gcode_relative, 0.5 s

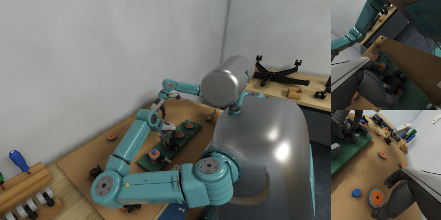R 625 -92 48, 0 0 -100, 30 95 -1, 68, tips 15 5 124, 21 88 126, 4 88 125. L 446 42 62, 1 -1 -100, 13 99 0, 53, tips 15 -12 125, 21 -79 125, 4 -79 126. Base. Camera 79 534 630, 52 -67 -53, -81 -59 -4

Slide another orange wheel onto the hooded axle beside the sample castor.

T1 G91 G1 X-0.1 Y-0.2 Z-0.5
T2 G91 G1 X22.8 Y36.9 Z49.6 A0.0 B0.0 C0.0 S66.3
T2 M100 (thumb) 0.0 -0.1 0.0
T2 M100 (index) 0.0 -2.8 0.0
T2 M100 (middle) 0.0 -2.6 -0.5
